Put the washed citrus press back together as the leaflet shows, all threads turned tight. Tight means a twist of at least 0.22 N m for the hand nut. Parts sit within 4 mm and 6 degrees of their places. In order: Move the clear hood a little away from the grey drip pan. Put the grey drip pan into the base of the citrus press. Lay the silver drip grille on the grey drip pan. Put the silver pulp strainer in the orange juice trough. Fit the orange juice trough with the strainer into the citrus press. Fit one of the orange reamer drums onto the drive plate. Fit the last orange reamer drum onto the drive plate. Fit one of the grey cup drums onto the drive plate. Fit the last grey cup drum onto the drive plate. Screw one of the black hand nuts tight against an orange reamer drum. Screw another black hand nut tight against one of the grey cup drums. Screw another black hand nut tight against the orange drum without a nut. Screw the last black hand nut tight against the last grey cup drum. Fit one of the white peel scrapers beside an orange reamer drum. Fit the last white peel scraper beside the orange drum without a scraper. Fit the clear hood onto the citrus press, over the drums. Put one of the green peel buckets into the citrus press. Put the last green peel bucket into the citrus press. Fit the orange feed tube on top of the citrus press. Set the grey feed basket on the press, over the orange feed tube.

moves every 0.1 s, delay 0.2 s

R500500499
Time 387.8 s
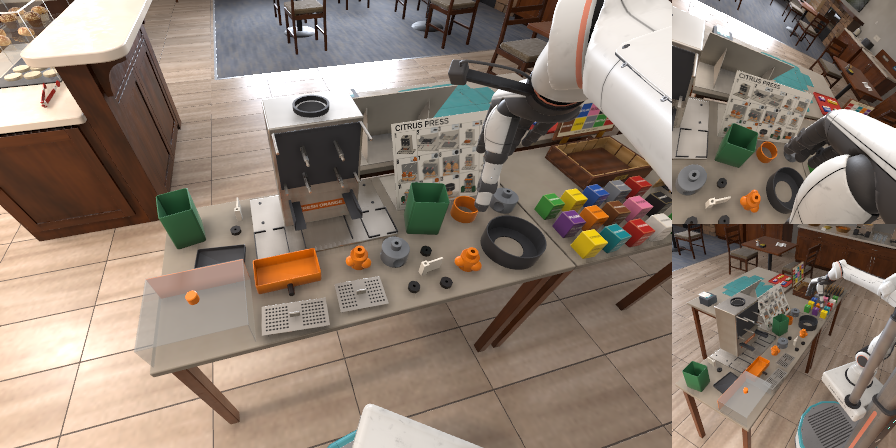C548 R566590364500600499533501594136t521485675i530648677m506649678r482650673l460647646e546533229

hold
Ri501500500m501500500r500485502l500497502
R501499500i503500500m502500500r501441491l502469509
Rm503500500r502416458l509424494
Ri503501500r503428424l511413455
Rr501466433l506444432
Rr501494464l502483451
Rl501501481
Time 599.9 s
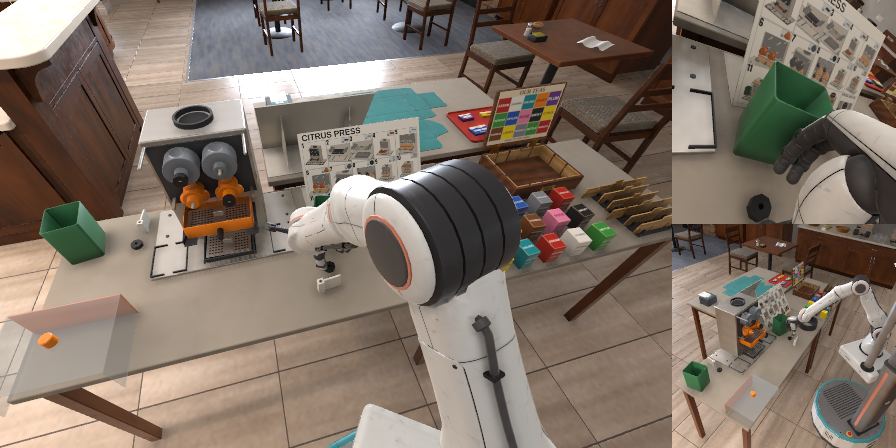C548 R496693390500600500540500592054t521530677i534605678m509604678r486557593l469556585e521552295

R501519499t500504500i500496500m500495500
R501515499i500496500m500495500
R501509499t500502500i500496500m500495500
R500501499t500504500i500496500m500495500
Ri500496500m500495500
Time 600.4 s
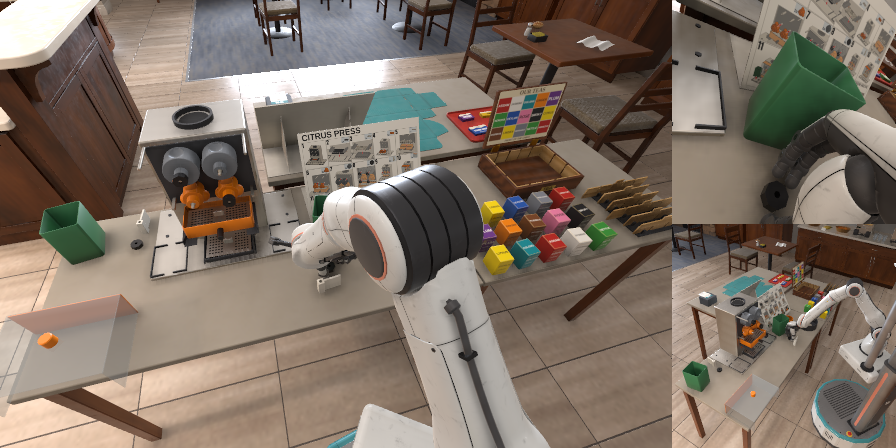C548 R497703390500600499540500591042t522535677i534599678m509596678r486557593l469556585e519557300

Rt500503500i500496500m500495500
Rt500504500i500496500m500495500
Ri500496500m500495500
Rt499504500i500496500m500495500
Rt499499500i500496500m500495500
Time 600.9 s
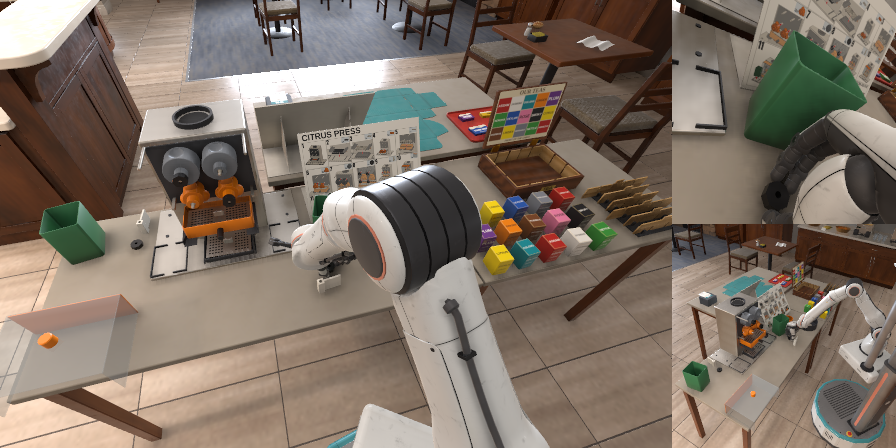C548 R496703390500600500540500592030t522540677i534593678m509589678r486557593l469556585e519557300

Rt500505499i499499500m500498499
Rt502518495i499494498m500494496r500501497l501500497
Rt503530491i498490497m499490495r500500496
Rt503530490i498487496m499487494r500500496l501501496
Ri498484496m499486495r500500496l501501496
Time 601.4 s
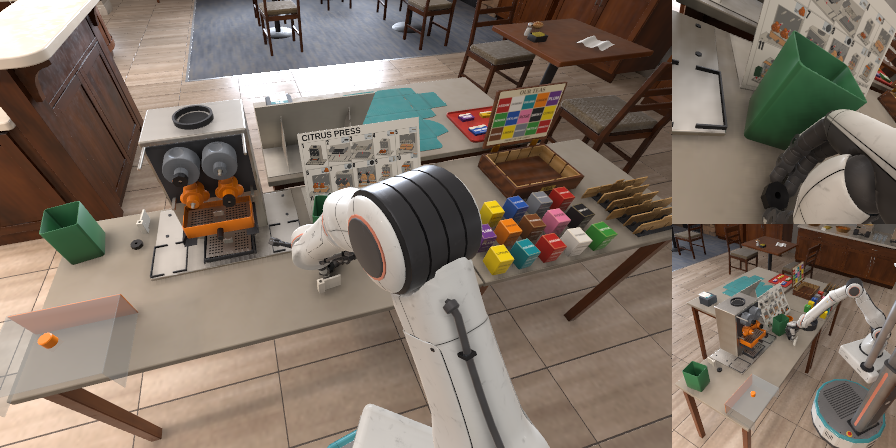C548 R496703390500600500540500592025t522543676i534592678m509586677r486558591l470556582e519557300

Ri498483495r500500496
Rr500501496l501501497
Rt503528491i497484495r500501496l500501497
R500497499
R500486499500499499500r499501496l500501497
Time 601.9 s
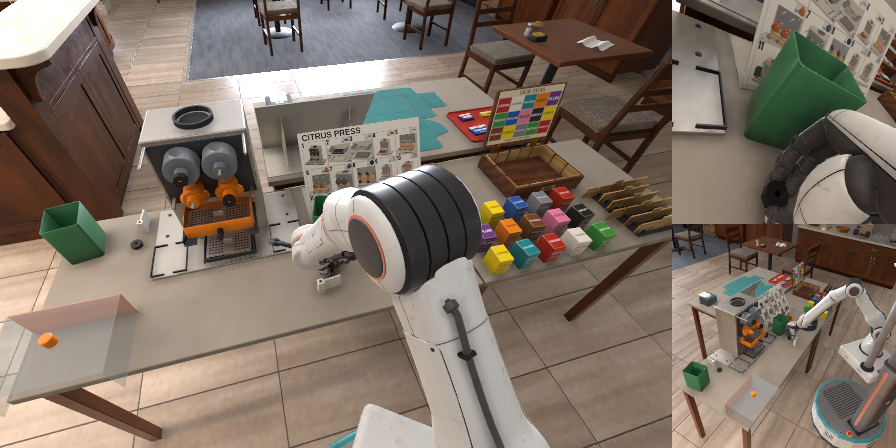C548 R496702390500600500540500591023t522544676i535591678m508585677r486558585l470558577e519557300

R498474498501498498500
R492468494502494494500r499501497l500501497
R484471490503489489500
R475472487505483484500r500502498
R468473484507478479500
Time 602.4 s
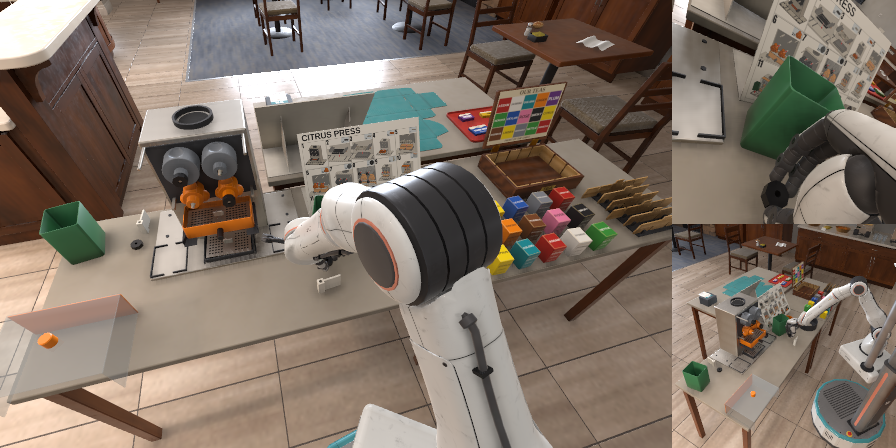C548 R493690388509600503531494595023t522544676i534591678m508585677r486559581l469559573e519552293

R464474483509475476500
R462476484509474476500
R462477485509473476500
R462478486509473475500
R462480488509473476500
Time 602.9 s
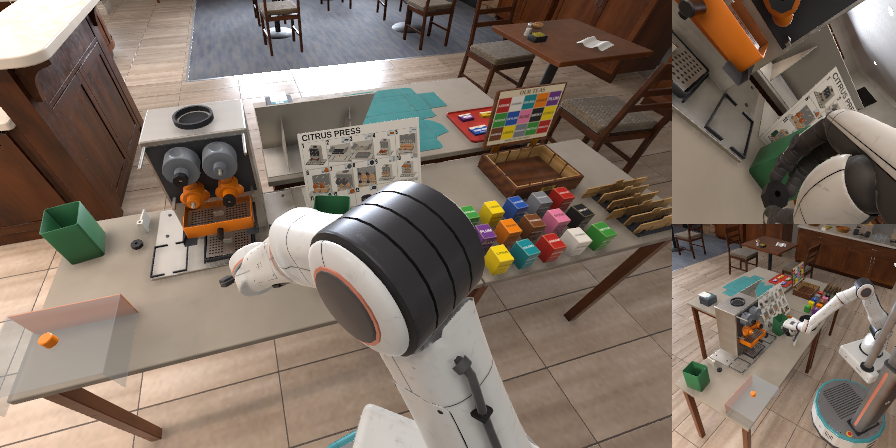C548 R476676381542585531479476595023t522544676i534591678m508585677r486560580l469559573e510549282

R463482490509473476500
R464483491510473476500
R464484493510474476500
R464486495509473475500
R464487497509473476500
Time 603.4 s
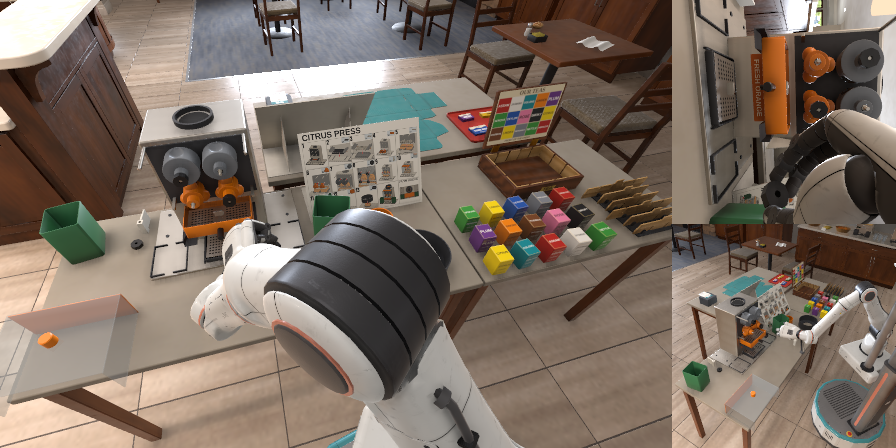C548 R456664378550553568427484566023t522544676i534591678m508585677r486560580l469559573e504550277

R465488499509473476500
R465489501509473476500
R465490503509472476500
R465490505509472476500
R466491507509472477500
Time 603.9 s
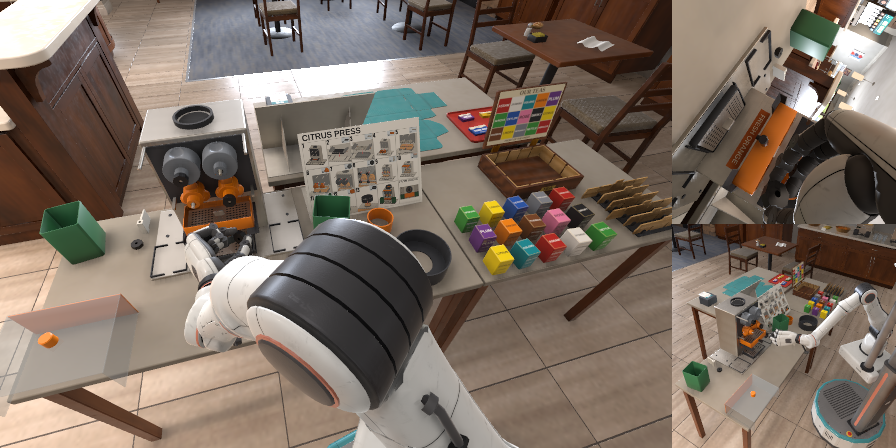C548 R435656380526520595404518523023t522544676i534591678m508585677r486560580l469559573e503551277

R466492509508473477500
R469493512507475478500
R472494514507477480500
R479496517505482485500
R486498517503488490500
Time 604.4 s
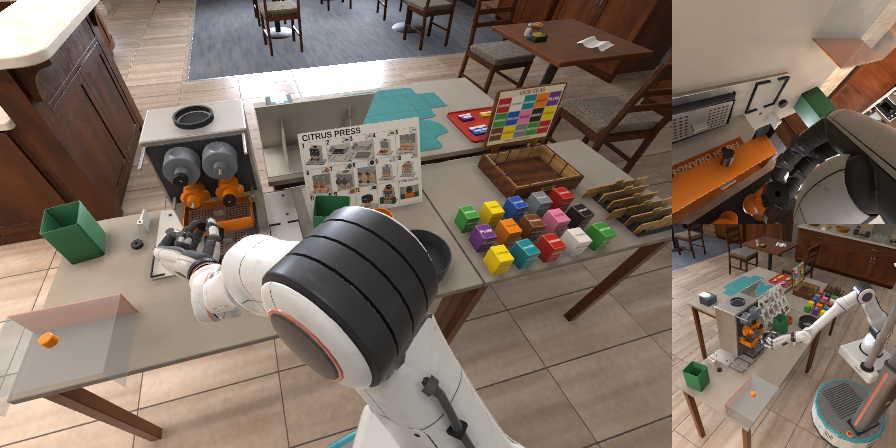C548 R414651385484501599419557486023t522544676i534591678m508585677r486560580l469559573e504552281

R493498511501494495500i497483495m500488495r499501499
hold
R501499500
hold
hold
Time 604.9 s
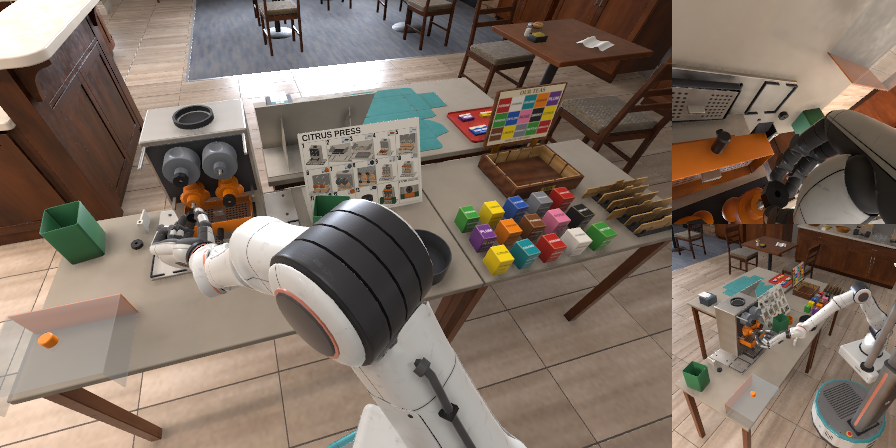C548 R409651390474500596426564480023t522544676i534591678m509585677r485561579l469559572e504554284

R499499503
R498499506501500500500
R498498507
R498498506
R498498506
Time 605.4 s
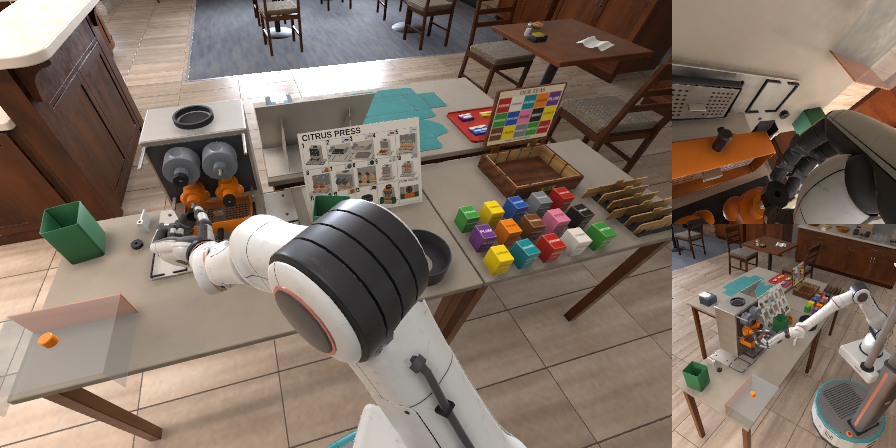C548 R408651392474500596426565480023t522544676i534591678m509585677r485561579l469559572e504555285

R499499505500499500500
R500499505
R500499505
R500499503
hold
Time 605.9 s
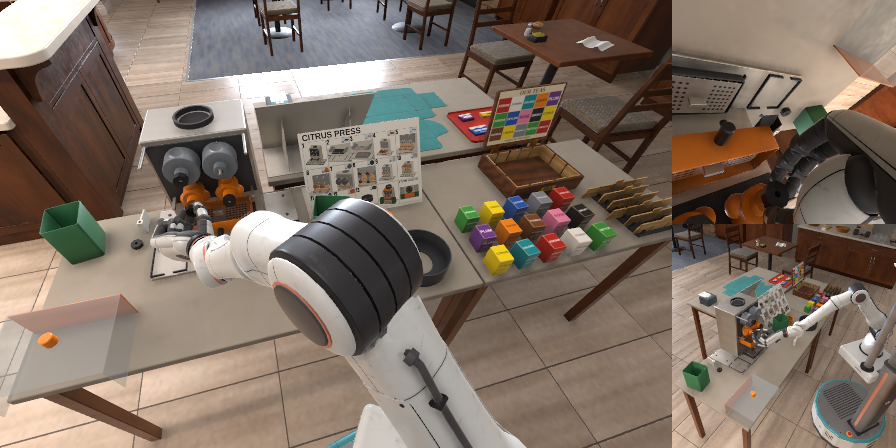C548 R407651395473500596426565480023t522544676i534591678m509585677r485561579l469559572e503556287

hold
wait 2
R500499503
R500499505500500502500
R500499504497500510500
R502499501495500519500
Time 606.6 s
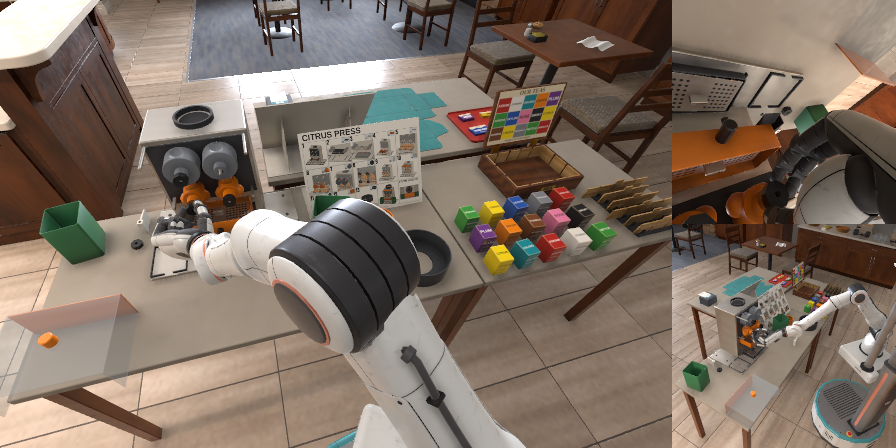C548 R407651397473499596426564480023t521544676i534591678m509585678r485561579l469559572e503557288

R502499500494500524500
R502499500494499524500
R502499499493499528500
R502499500492500535500
R502500500491500541500
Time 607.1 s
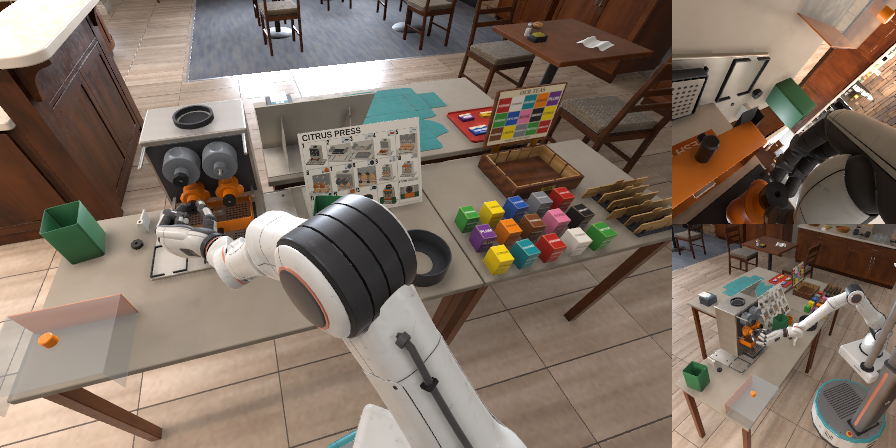C548 R407650397473501596407524473023t521543676i534591678m509585678r485561579l469559572e503561293

R502500500490500543500
R502500500490500543500
R502501499490501544500
R502501499491501544500
R501501499490501545500
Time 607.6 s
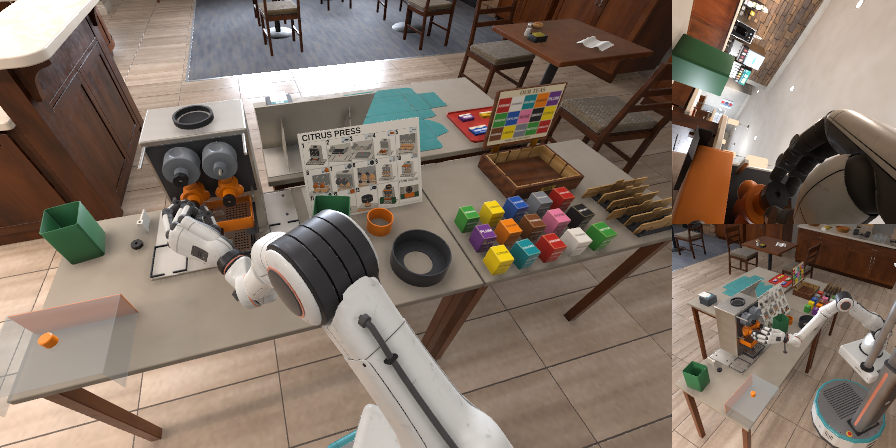C548 R408651397472502596419445478023t521543676i534591678m509585678r485561579l469559572e495577302

R501501499490501546500t505528491i497483494
R500501499490502546500
R500501499488502548500
R500501498487502551500
R500501498487502552500
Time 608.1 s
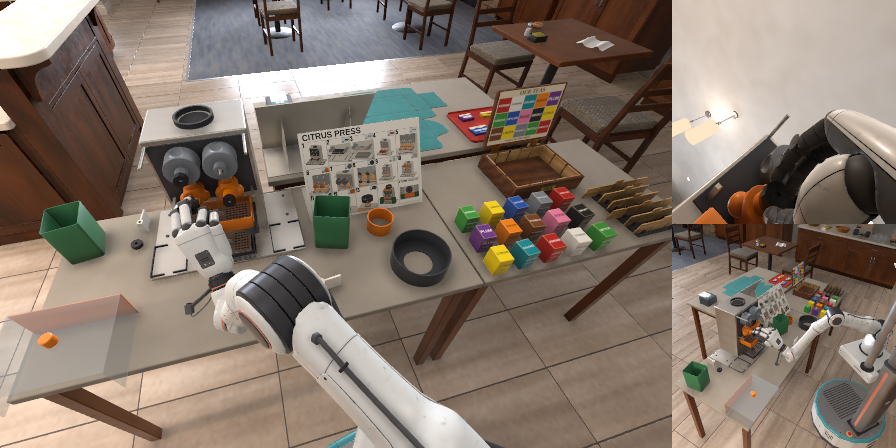C548 R408651398472501596491400498023t521543676i533590678m509584677r485561579l469559572e482600300

R499500498486502553500
R499500498485501554500
R499500498485501554500
R499499498485501554500
R499498498485501554500
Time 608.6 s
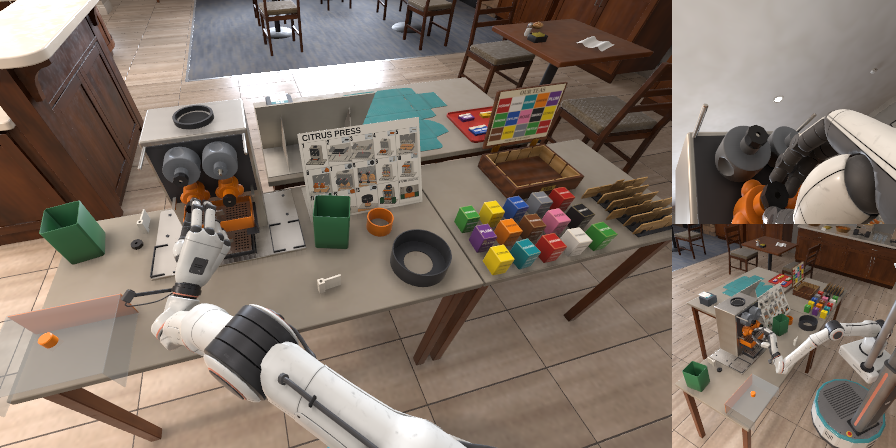C548 R408652397472499596578442522023t521543676i533590678m509584677r485561579l469559572e472611289

R499498498484500554500
R499497499484499553500
R500497499484499553500
R500496499484499553500
R500496499484498552500
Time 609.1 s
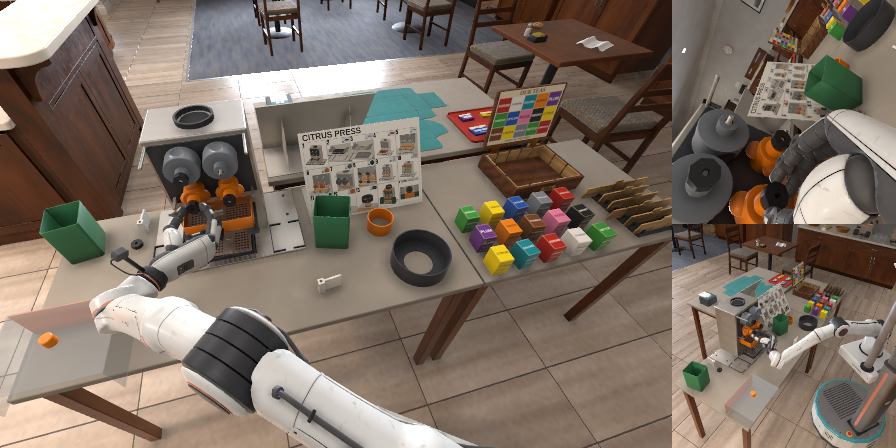C548 R407652397474498597582552523023t521543676i533590678m509584677r485561579l469559572e474595285

R501496499485498550500
R501496499486498546500
R502495500486498543500
R502495500488497540500
R502497499492497526500
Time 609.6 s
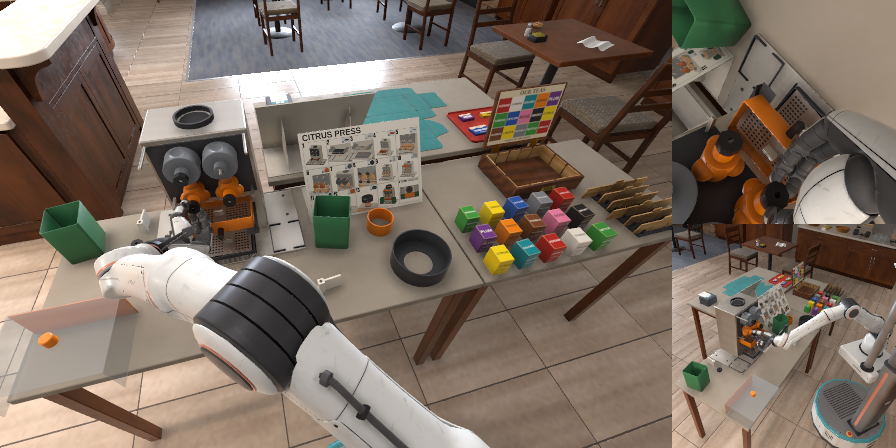C548 R406652397475499597516599505023t521543676i533590678m509584677r485561579l469559572e488568284

R503498499497498510500
R502498499
R502498499500499499500
hold
hold
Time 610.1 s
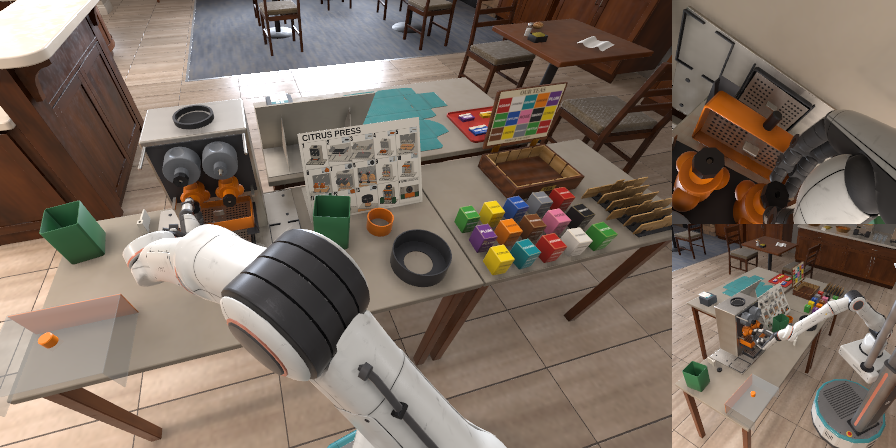C548 R406651397474500596491600498023t521543676i533591678m509585677r485561579l469559572e494563284

R502498499501500499500t505524492i498485495m500491496
Rt502510497i499494498m500496498
R502498499501500498500t500499500i500501500m500501500l500500501
R502499499501500497500l500500501
R502499499502500494500t500498500i500501500m500501500l501500500
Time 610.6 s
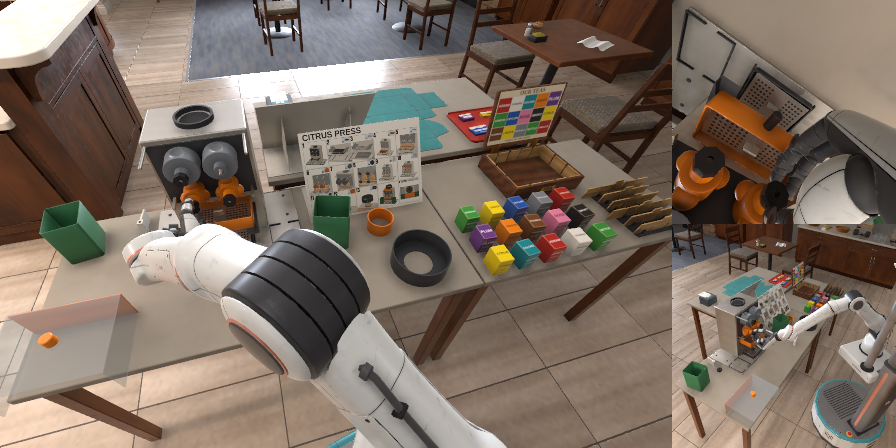C548 R406651397473500596492600498025t522542676i534592678m509586678r485561579l469559573e493563284

R502499500504500488500t500498500i500501500m500502500l501500500
R503500501508500474500t500495500i500503500m500505500r500500501
R504500501512501460500i500506500m500510500r500499502l500499502
R503500500513501453500m500510499r501497509l501496505
R501500499514501450500i500501500r500498506l501497509
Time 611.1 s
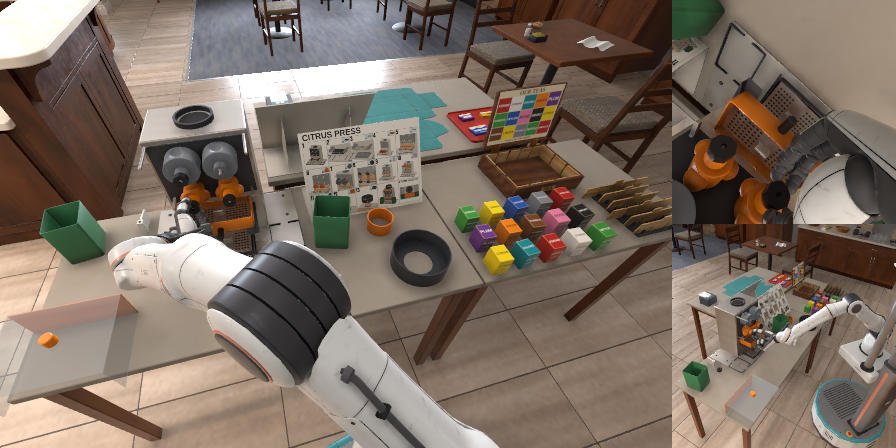C548 R407651397473500596531595509036t521537676i534597678m509593678r485560580l468559573e487570284

R500500499515502449500i500498500m500501500r501496507
R500500499516502448500i500497500m500498501r500498505
R501500499517501448500l501500503
R502500499517501448500r500500503
R501500499517501448500r500501502l501500502
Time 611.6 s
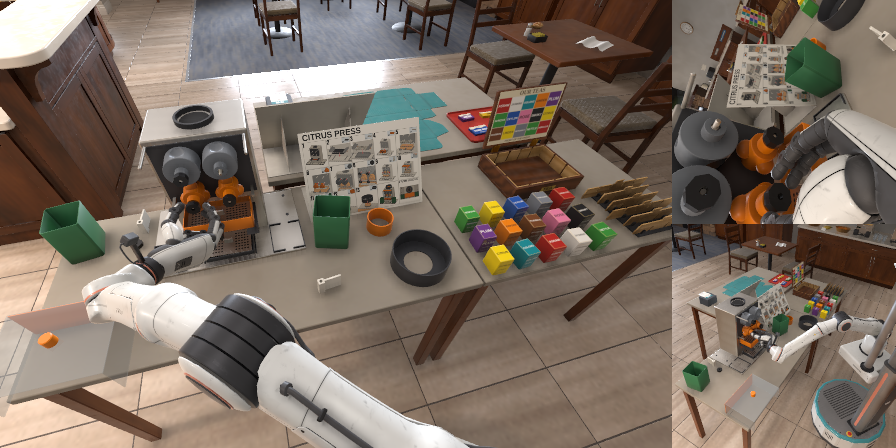C548 R407651398473502596594523526040t521536676i534597678m509597678r486556591l469556583e473596285

R501499499517501448500r500501502
R501500499517500448500r500501502
R501500500517500448500
R501500500517500448500
R501500500516499448500
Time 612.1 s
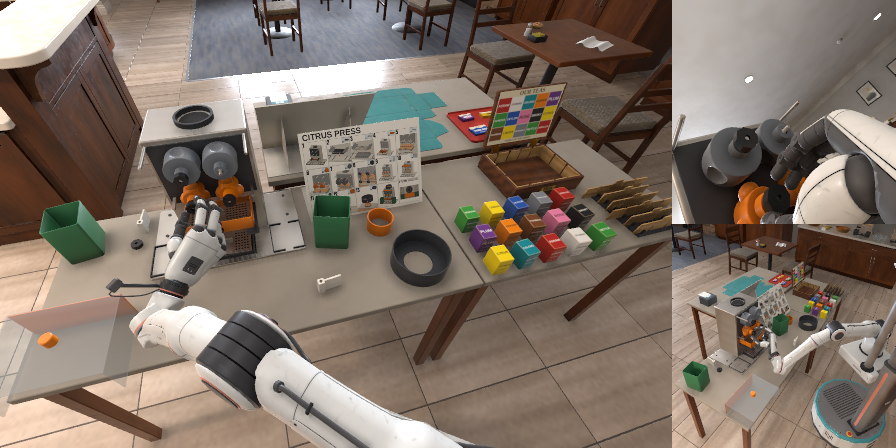C548 R407651397474501597567428519039t521536676i534597678m509597678r486557594l470556585e473610290

R501499499515499448500
R501500499515499448500
R501500500514499449500
R501500500513499452500
R501499499512498454500
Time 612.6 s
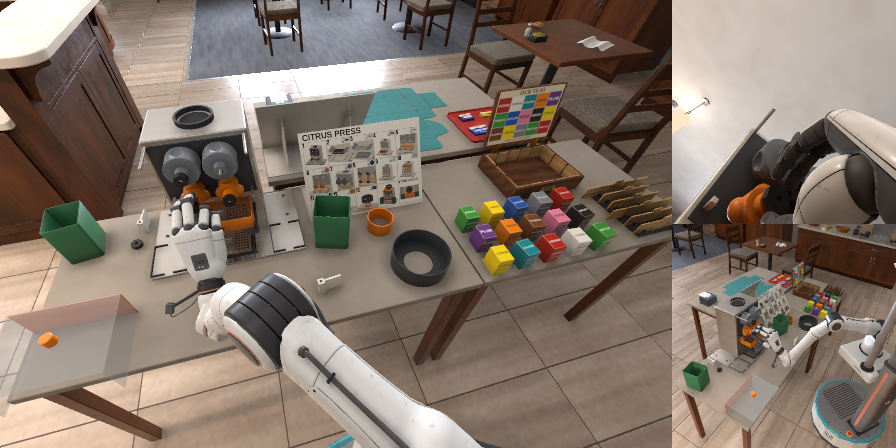C548 R407651398476499597476403493039t521536676i534597678m509597678r486557594l470556585e483598300

R502500498511498454500
R502499499511498453500
R502499498510498454500
R502499498509499455500
R502500498509499456500
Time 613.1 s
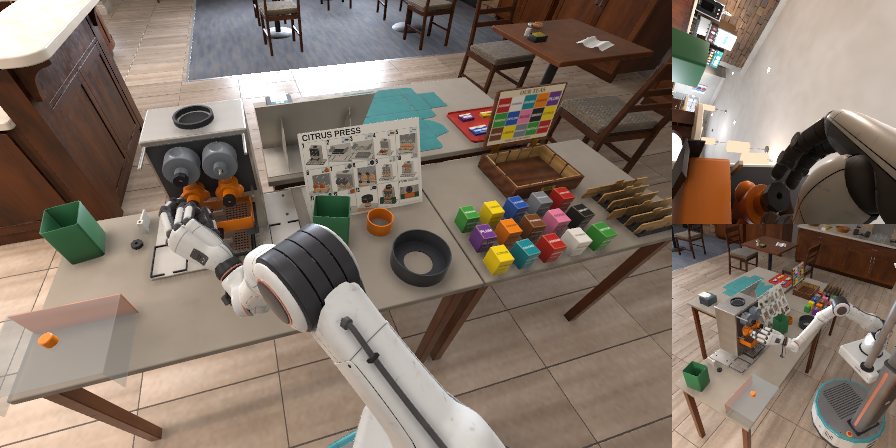C548 R407651398475497597412459476039t521536676i534597678m509597678r486557594l470556585e496576301

R501500498509499457500
R501499498508499459500
R501498498506500465500
R502498498504500472500
R501499499504500476500
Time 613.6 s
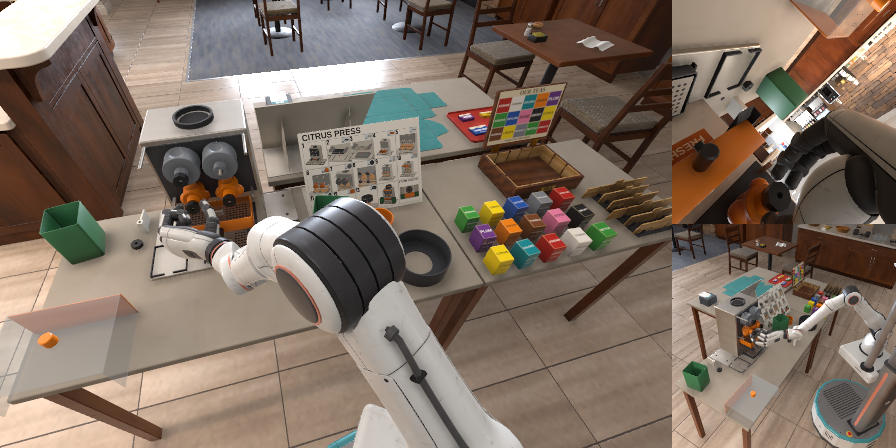C548 R407651398473498596412542477039t521536676i534597678m509597678r486557594l470556585e503561292

R500498499504500478500
R500499498502500485500
hold
hold
hold
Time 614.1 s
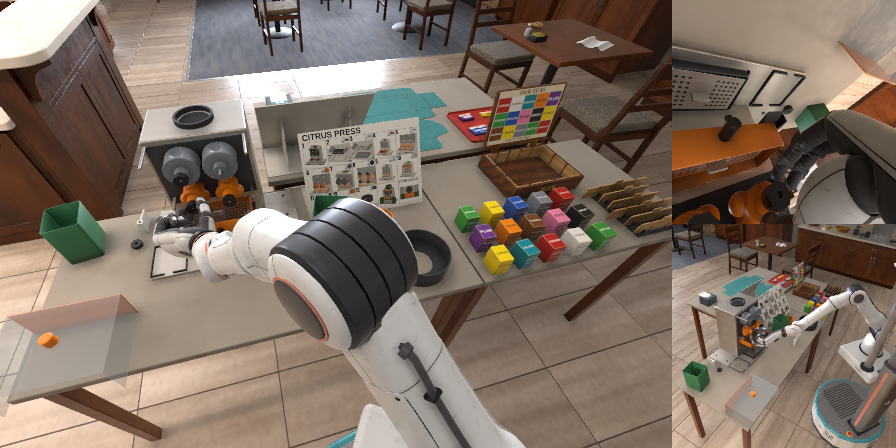C548 R407651397472499596427565479039t521536676i534597678m509597678r486557594l470556585e503557288

Rt500504500i500495500m500494500
hold
Rt500504500i500495500m500494500
Rt500504500i500495500m500494500
Ri500499500m500494500
Rt500499500m500498499
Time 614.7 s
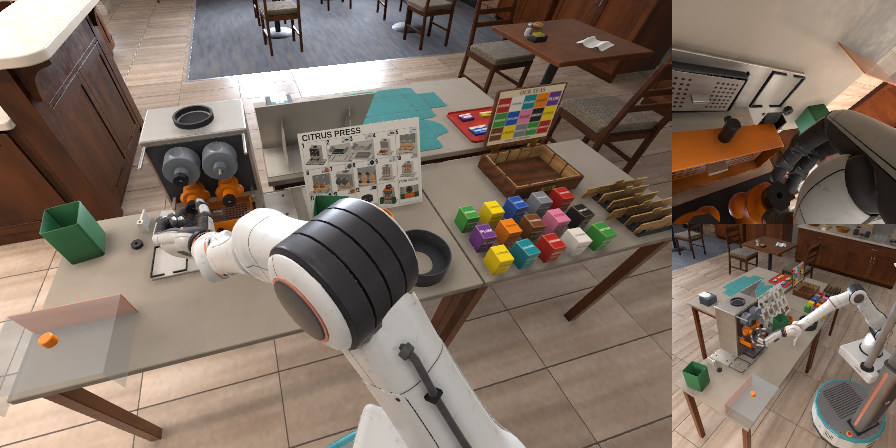C548 R407651397473500596426564479030t522540676i534592678m508591678r486557594l470556585e503557288

Rt501509497i499494498m500496497r500500498l500500499
Rt502521494i498488496m500491495r500500496l500500496
Rt502522494m500490496l501500496
Rt501520495r500500496l501501496
R501499499499501505500i498489497r500500496l501501496
R501499499497501514500t502520494i498488497r500500496
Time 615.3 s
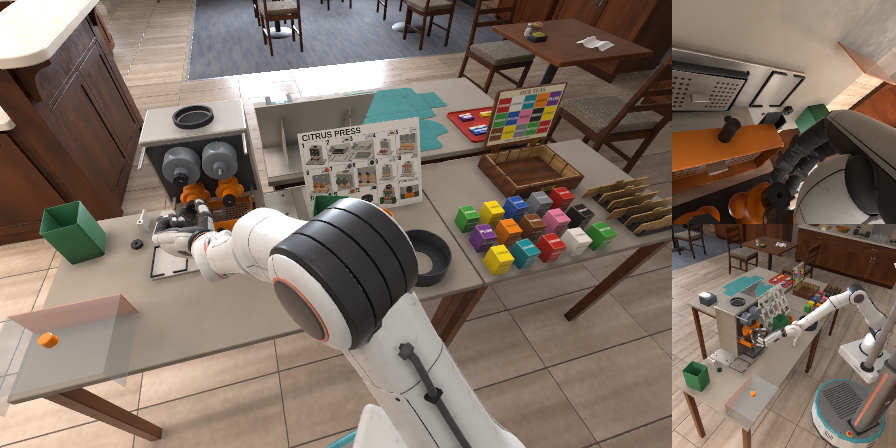C548 R407651397473500596426564479025t522543676i534590678m509588677r486557590l470556581e503557288

R501499500495500521500t503522493m499489495r499501496l500501497
R501499499494499525500t503525492i498486496m499488495r499501496l500501497
R501499499494499526500t504528490i498485495m499486494r499501496l500501497
R501499500492499532500r500501496l500501497
R501499499491499538500l500501497
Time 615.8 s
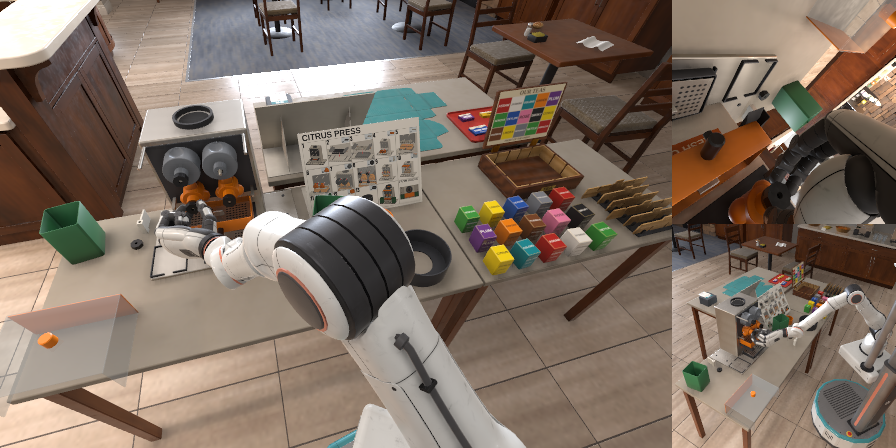C548 R407651397474500596408530475025t521543676i534590678m508588677r486558583l469558575e503561292

R501500499490499542500t504528491m500487495r500502498
R501500499490500544500
R501500499490500545500
R500500499490500546500i497485495r499502499
R500500499490501545500
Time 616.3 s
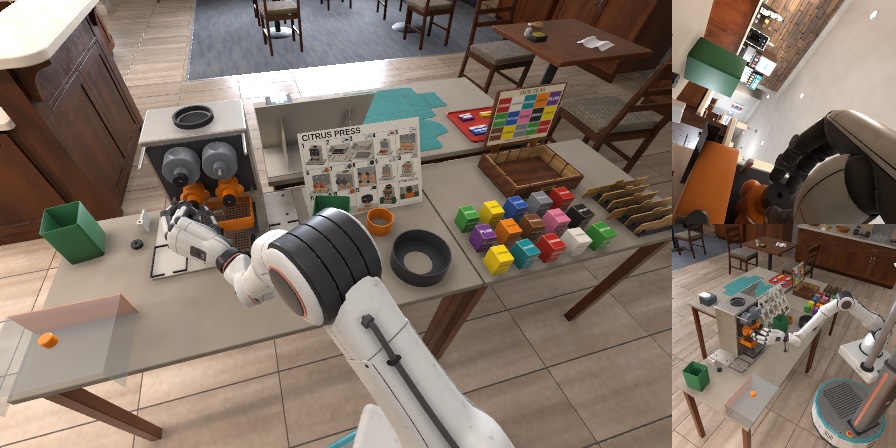C548 R407651398473502596416451477024t521543676i535590678m509587677r486559580l469559572e496576301

R500500499490501546500
R500499498490502547500
R500499498489502548500
R500499499488502551500
R500499499487502553500
